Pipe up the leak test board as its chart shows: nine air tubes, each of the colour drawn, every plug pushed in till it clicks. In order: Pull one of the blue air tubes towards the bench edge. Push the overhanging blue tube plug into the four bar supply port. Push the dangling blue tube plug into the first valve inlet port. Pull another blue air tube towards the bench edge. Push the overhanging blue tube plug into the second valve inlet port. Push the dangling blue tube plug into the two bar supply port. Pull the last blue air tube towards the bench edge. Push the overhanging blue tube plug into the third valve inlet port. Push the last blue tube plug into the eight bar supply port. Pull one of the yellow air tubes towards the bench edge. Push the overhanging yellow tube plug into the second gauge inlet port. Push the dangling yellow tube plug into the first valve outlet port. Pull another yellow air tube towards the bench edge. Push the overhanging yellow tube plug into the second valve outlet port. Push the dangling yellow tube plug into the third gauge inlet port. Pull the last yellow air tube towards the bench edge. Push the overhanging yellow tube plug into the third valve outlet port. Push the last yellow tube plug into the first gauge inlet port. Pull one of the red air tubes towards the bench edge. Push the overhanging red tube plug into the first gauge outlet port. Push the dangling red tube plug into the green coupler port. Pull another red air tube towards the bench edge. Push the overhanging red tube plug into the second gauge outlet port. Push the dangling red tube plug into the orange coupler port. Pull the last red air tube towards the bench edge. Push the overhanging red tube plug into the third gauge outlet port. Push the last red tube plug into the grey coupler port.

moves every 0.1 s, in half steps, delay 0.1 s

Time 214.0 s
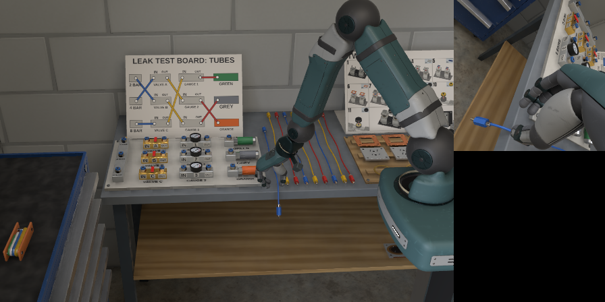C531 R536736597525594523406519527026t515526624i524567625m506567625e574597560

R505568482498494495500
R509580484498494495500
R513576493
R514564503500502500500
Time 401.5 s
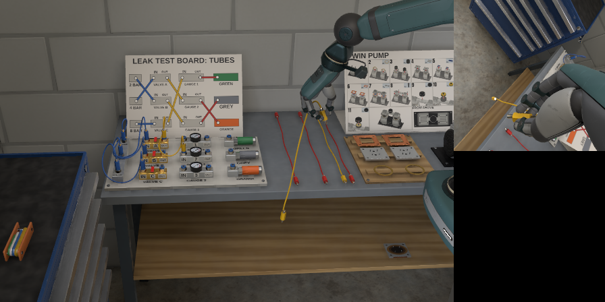C531 R561662569533592523406534496006t515536624i524555625m507558626e646578522

hold
B504500500
B513500500
Rm499491496 B527500500
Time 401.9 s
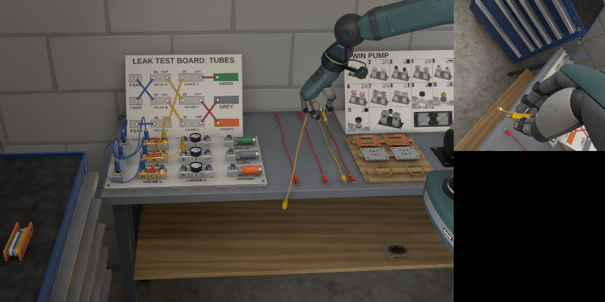C531 R561662568532592523406534496006t515536624i524555625m507558626e645578522

B541500500
B553500500
B560500500
B565500500
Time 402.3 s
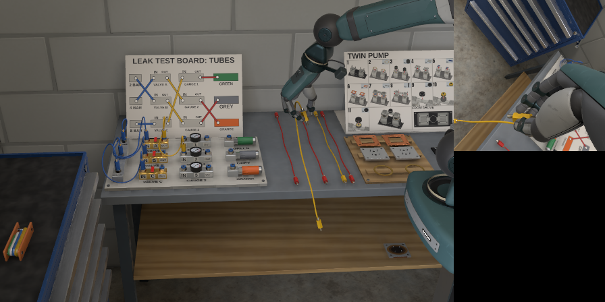C531 R546662567532592523406534496006t515536624i524555625m506557625e631578521

B566500500
B564500500
B559500500
B551500500
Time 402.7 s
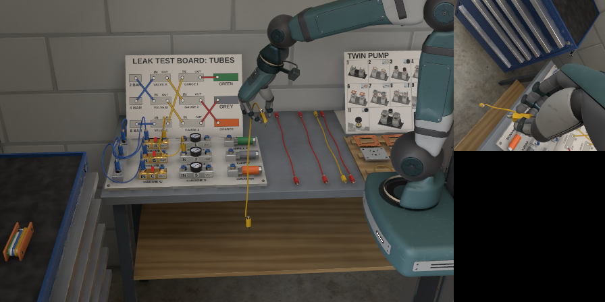C531 R519662566532592523406534496006t515536624i524555625m506557625e605578519

B540500500
B526500500
B512500500
hold
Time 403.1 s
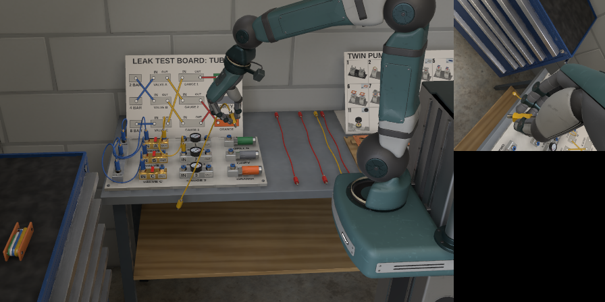C531 R501662564533592523406534496006t515536624i524555625m506557625e587578518

hold
hold
hold
hold
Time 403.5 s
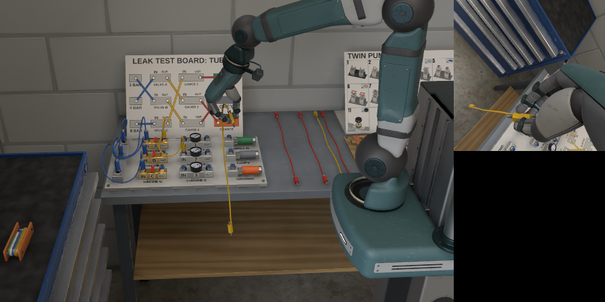C531 R502662564532592523406534496006t515536624i524555625m506557625e587578518

R485510506501498503500
R467522509504496505500
R443538516505492507500
R427550521508490511500
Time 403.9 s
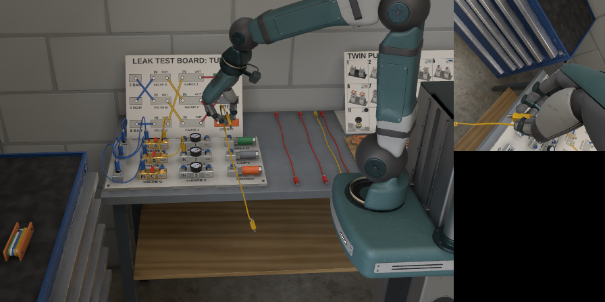C531 R499664565531592524406533495006t515536624i524555625m506557625e584578519

R417556523509490512500
R414558523508490514500
R413558525508492514500
R415558530510492515500
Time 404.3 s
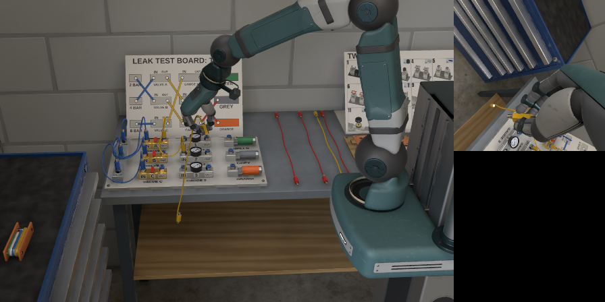C531 R480676571521592532404526490006t515536624i524555625m506557625e566581528

R420556541510494515500t499513496i499496499m500491495
R427556553511498513500
R439552569509502512500
R449548579509504512500
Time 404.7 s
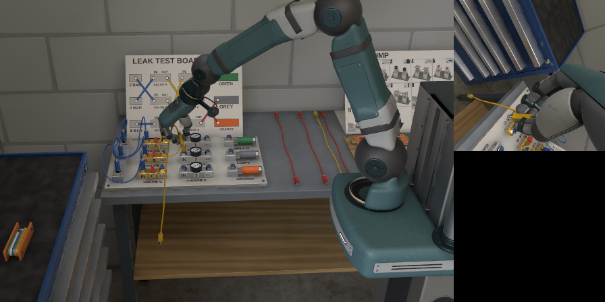C531 R466686579514592537403519489006t515535624i524555625m507557625e555586534

R460542590509508512500
R468538594509508512500
R474536600510510510500
R478536602509510509500
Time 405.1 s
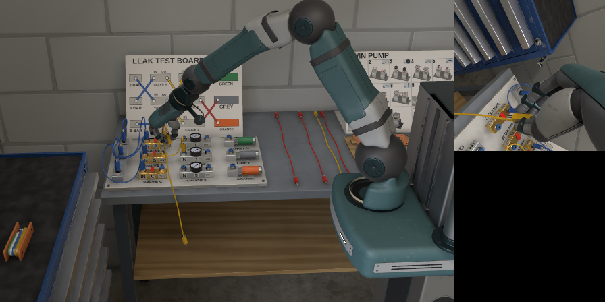C531 R457695596509590542401513494006t515535624i524555625m507557625e544594543

R478536602510510508500
R478534602510508508500
R479534605511508509500
R479534600510508508500
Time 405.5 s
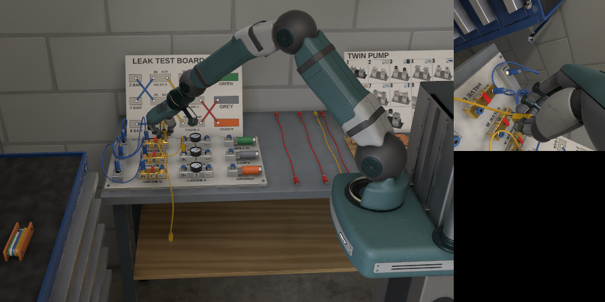C531 R452703617508588546400508501006t515535624i524555625m507557625e537604553

R482534591510506508500t502514495i498494497m499493497
R484534578508506507500
R487534561507504504500
R490538547505502503500
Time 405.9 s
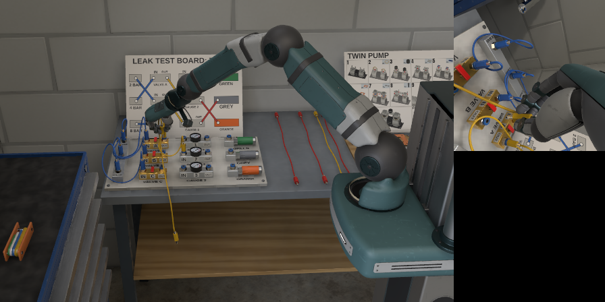C531 R448711637506586551400503507005t515536624i524555625m506557625e531618564

R493546528505502503500
R498552515
R499552506
R501544503
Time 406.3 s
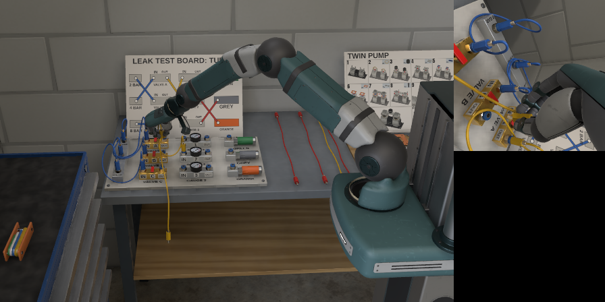C531 R446721642506585553400502508006t515536624i523555625m506557625e528626568

R500526500
hold
hold
R500500500
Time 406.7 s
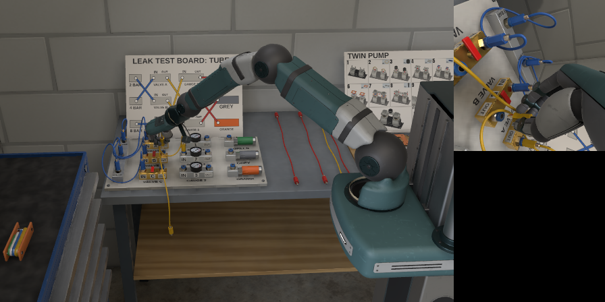C531 R446725642506584553400502508006t515536624i523555625m506557625e528628568

R500500500
R500502500
R502510496505498503500
R503518495510496503500
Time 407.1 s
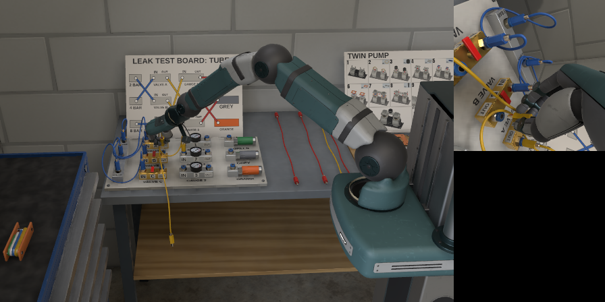C531 R446725642505584553400502508006t515536624i523555625m506557625e528628568

R503518495
R501512498
R499506502500500500500
R497504505
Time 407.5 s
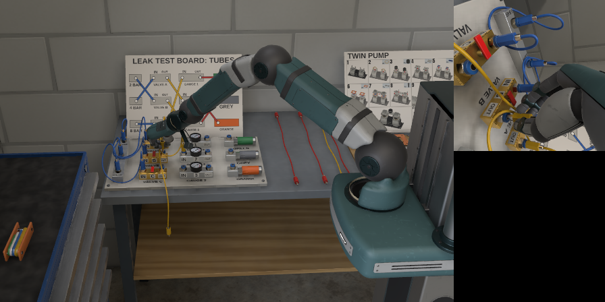C531 R447728642503582557400500506005t515536624i523555625m506557625e527629569

R496504507
R496504507
hold
R500506500
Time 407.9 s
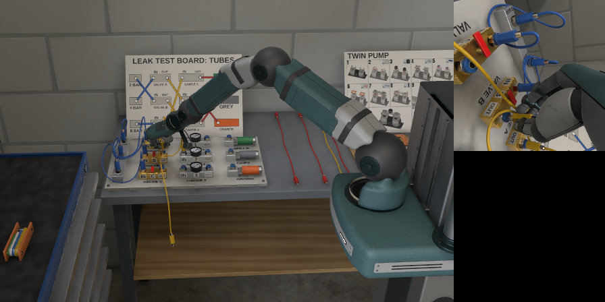C531 R446729643503582557400500506005t515536624i523555624m506558626e527630569

R502508496
R503510495
hold
hold
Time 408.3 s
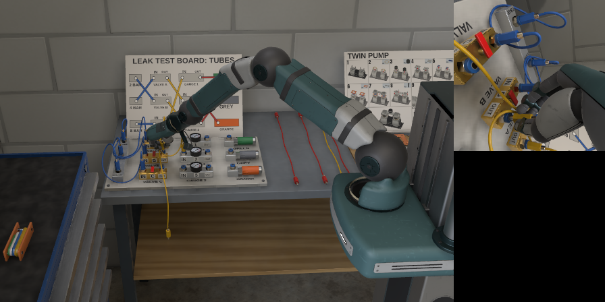C531 R446730642503582557400500506005t514536624i523555624m506558626e527630569

hold
hold
Rt502514496
R501506498t503523492i498490497m499488495
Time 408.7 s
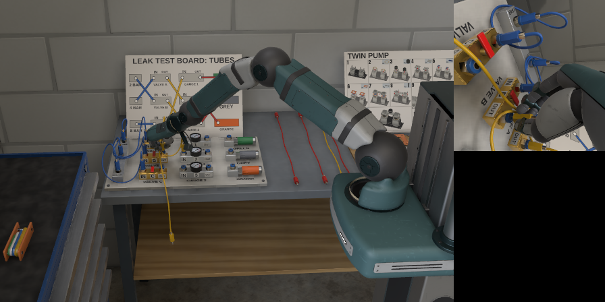C531 R447730642503582557400500506005t515536624i523555624m506558625e527630569

Rt504528488i498487495m499486493
R501510498m499485493
R502512501t504528488i497487495
R502516501
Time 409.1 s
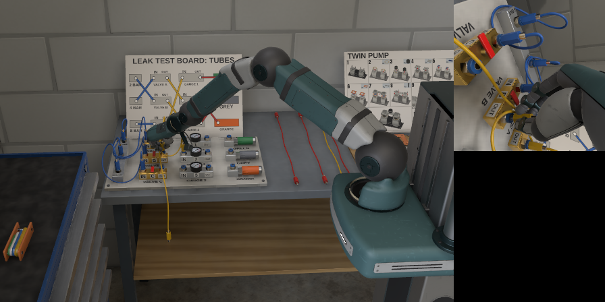C531 R447730642503582557400499506003t514537624i525553624m506558626e527630569

R503520499
R503522499
R504526502
R504528502
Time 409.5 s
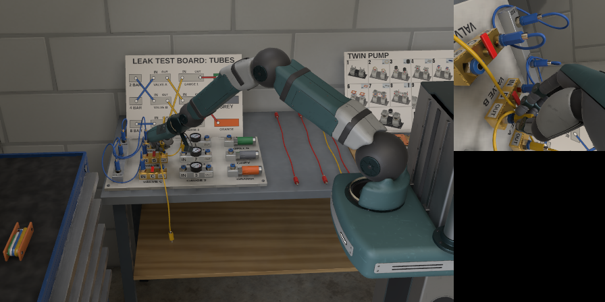C531 R447731642502582557400499506003t513537624i524552625m506558626e527631569

R504530502
R504530500
hold
hold
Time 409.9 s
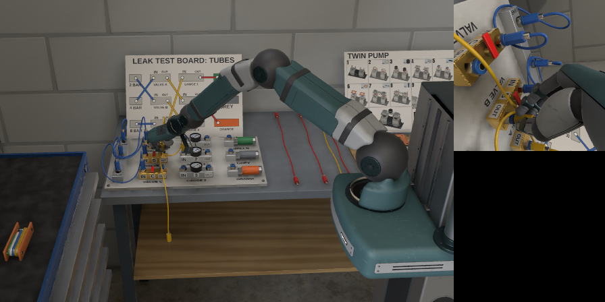C531 R446731642502582558400498506003t513537624i523552624m506558626e526631569

hold
hold
hold
R505530503
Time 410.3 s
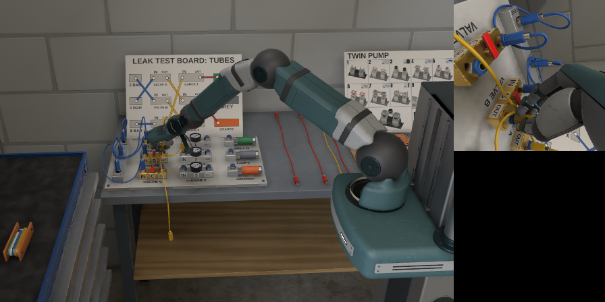C531 R446731642502582558400498506003t513537624i523552624m506558626e526631569

R505532503
R505538503
R505542503
R506544501
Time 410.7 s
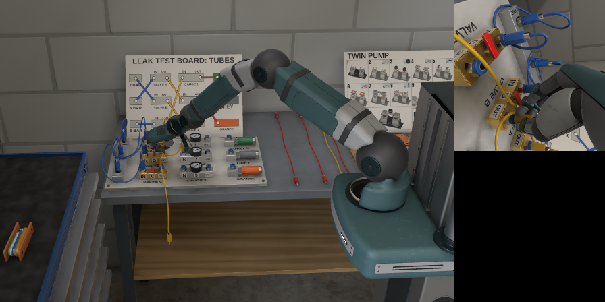C531 R446732642502582558400498506003t512536624i523551624m506558626e526632569

R496504503500500500500
hold
R497506505t506529487m499484492
hold
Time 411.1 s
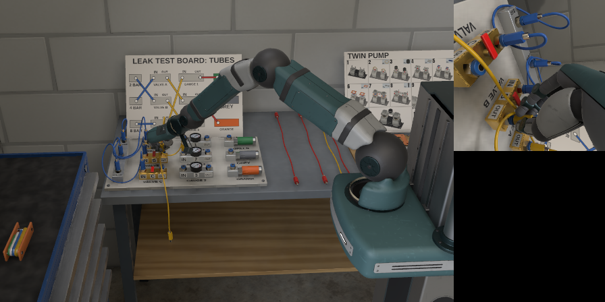C531 R446731642501582558400497506003t512536624i523550624m506557626e526631569

hold
hold
R499502502
hold
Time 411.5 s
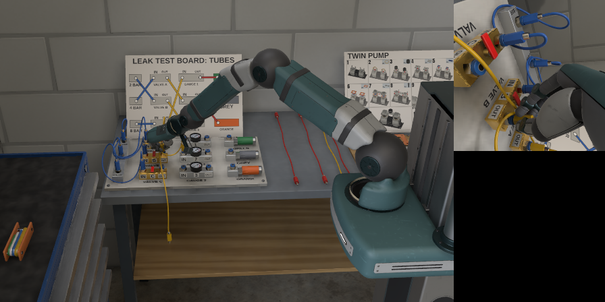C531 R446731642501582558400497506003t512536624i523551624m505557626e526631569

hold
hold
R500500500
hold
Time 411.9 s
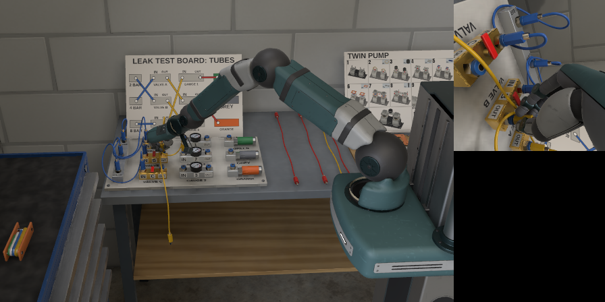C531 R446731642501582558400498506003t512536624i523551624m505557626e526631569

hold
hold
hold
R500500500
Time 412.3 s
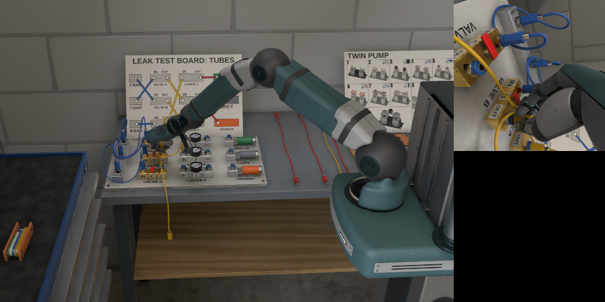C531 R446731642501582558400498506003t513536624i523551624m505558626e527631569

hold
hold
hold
Rt506528488
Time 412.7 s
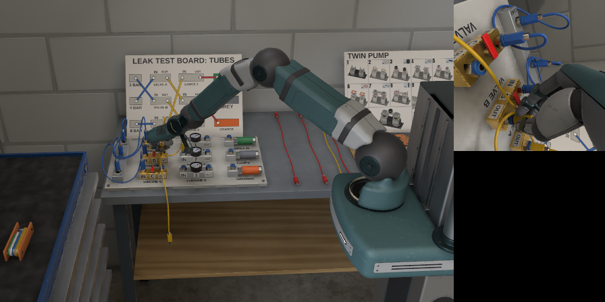C531 R446731642501582558400498506003t513536624i523551624m505558626e527631569

Rt504519493i499496498m501490495
Rt503504498i500506500m501500498
Rt502495500i501511501m501505499
Rt502494500i501511501m500505499
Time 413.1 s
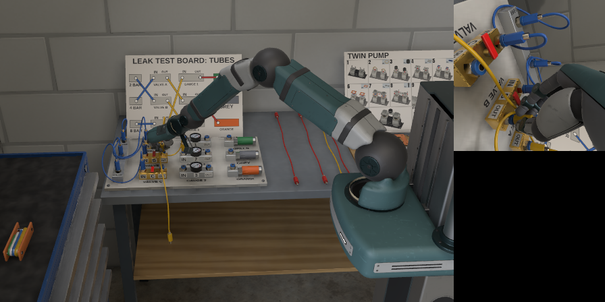C531 R446731642501582558400498506005t513536624i523553624m506558626e527631569

Rt502495500i500508501m500504499
Rm500502500
Rt500499500i500501500
Rt500501500
